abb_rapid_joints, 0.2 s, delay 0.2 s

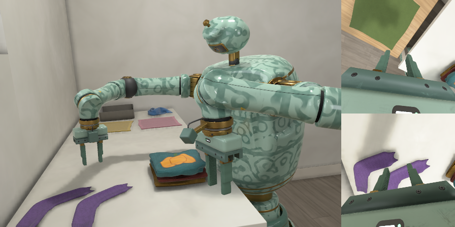R joints 106 31 -96 78 -121 104 -75, 605 -188 914, 4 -1 -100, -100 0 -4, 45. L joints 112 69 -87 116 -125 123 3, 446 332 982, 0 1 -100, -4 -100 -1, 41. Torso joints 238. Base. Camera 816 815 1282, -46 -86 -22, -87 48 -6
T_ROB_R: MoveAbsJ [106.4,30.8,-95.5,78.2,-120.9,104.2,-75.4], vmax, fine, tool0;
T_ROB_R: g_MoveTo 45.0;
T_ROB_L: MoveAbsJ [112.1,68.7,-87.3,116.0,-124.8,123.4,2.5], vmax, fine, tool0;
T_ROB_L: g_MoveTo 41.2;
Set_torso [238.4];
Set_base [0.0,0.0,0.0];

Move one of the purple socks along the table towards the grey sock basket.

T_ROB_R: MoveAbsJ [100.8,28.0,-96.3,68.6,-120.6,96.0,-85.3], vmax, fine, tool0;
Set_base [-0.1,0.1,0.0];
